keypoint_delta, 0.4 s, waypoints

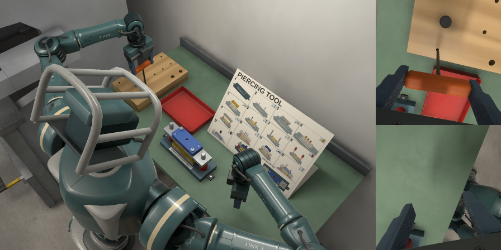R 143 1008 473, 1 100 0, -31 0 -95, 66. L -206 948 1011, 2 100 1, 72 -1 69, 79. Base. Camera 1160, -2 80 60, 100 2 0

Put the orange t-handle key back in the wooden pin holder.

R500500500 L500509500493499494507499506 B500500500
